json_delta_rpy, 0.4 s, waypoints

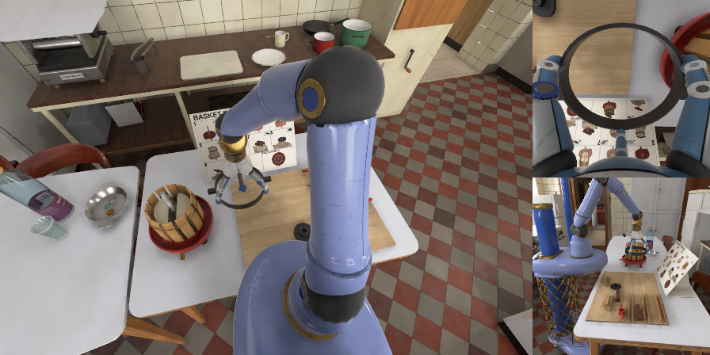R 435 126 213, 0 0 -100, 47 88 0, 142, tips 0 -87 143, 77 44 142, -77 44 142. Base. Head -13 54. Camera 11 135 833, 57 -13 -81, -22 -97 0

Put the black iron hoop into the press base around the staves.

{"arm": {"position": {"x": -2.9, "y": 97.4, "z": 65.2}, "rotation": {"roll": 0.2, "pitch": 0.4, "yaw": -2.0}, "thumb": {"thumb_x": 0.0, "thumb_y": 21.3, "thumb_z": 6.3}, "index": {"index_x": -31.6, "index_y": -17.4, "index_z": 9.6}, "middle": {"middle_x": 32.2, "middle_y": -17.7, "middle_z": 9.3}}, "base": {"forward": 0.1, "left": -0.1, "turn_left": 0.0}}
